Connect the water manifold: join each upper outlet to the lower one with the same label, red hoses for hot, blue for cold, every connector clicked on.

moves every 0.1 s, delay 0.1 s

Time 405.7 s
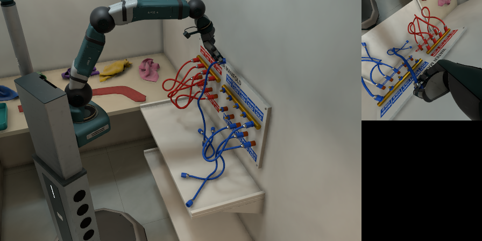C536 R543680605555566450502559581014t516533624i523562628m502562629e429632594

hold
hold
hold
hold
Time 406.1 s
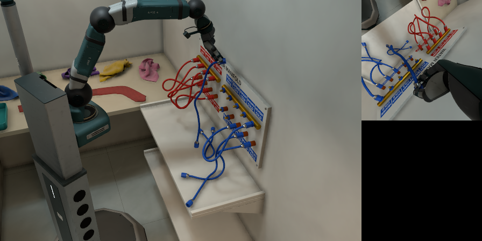C536 R543680605555566450502559581014t516533624i523562628m502562629e429632594

hold
hold
hold
hold
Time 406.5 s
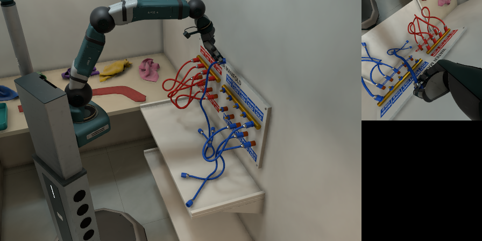C536 R543680605555566450502559581014t516533624i523562628m502562629e429632594

hold
hold
hold
hold
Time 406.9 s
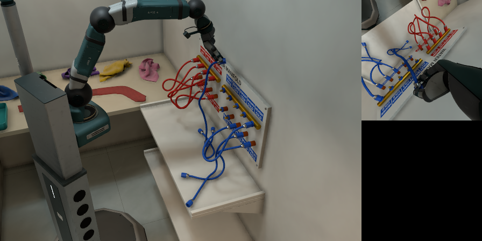C536 R543680605555566450502559581014t516533624i523562628m502562629e429632594

hold
hold
hold
hold
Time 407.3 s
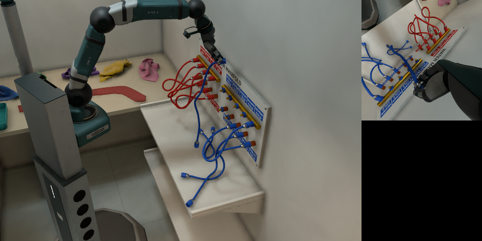C536 R543680605555566450502559581014t516533624i523562628m502562629e429632594

hold
hold
hold
R494503509499496501500
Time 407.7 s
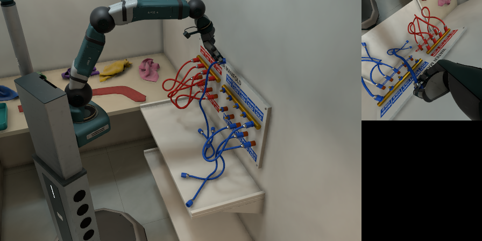C536 R543680605555566450502559581014t516533624i523562628m502562629e429632594

R488507519497491501500
R480511531495485502500
R474515541494481503500
R470517547494478503500
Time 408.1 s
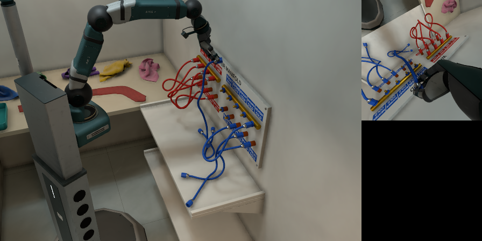C536 R539683612560565454492562578014t516533624i523562628m502562629e426631595

R470520548493476503500
R472528543493477503500
R479538533494481503500
R494546510496490502500
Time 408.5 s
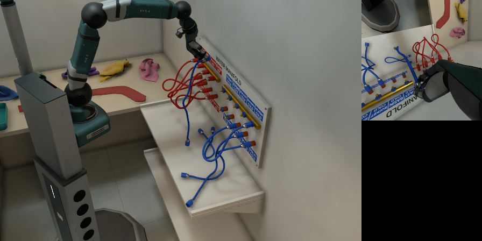C536 R527692631571564470465569564014t516533624i523562628m502562629e421629598

R507550488498500501500
R513552474500505501500
R513552471500507500500
R511552471500506500500
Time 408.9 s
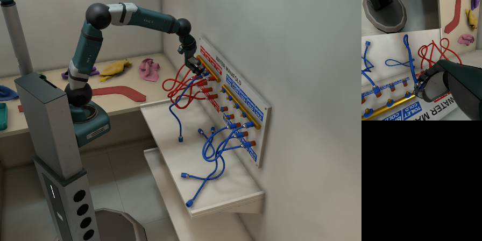C536 R528712629571564471461570560014t515533624i523562628m502562629e426631600

R508554472500506500500
R506555473500506500500
R505555474500506500500
R507555475500505500500
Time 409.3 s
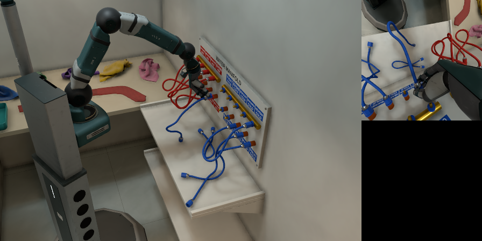C536 R532735617568564465466570563014t515533624i523562628m502562629e435635599

R511552478500505500500
R518539487
R524523497
R523509503
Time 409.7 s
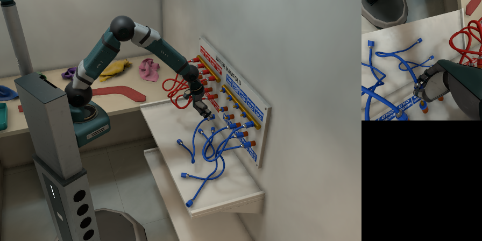C536 R537756608565564460470570565014t515533624i523562628m502562629e448644599

R517502504
R509499503
R503499502
hold
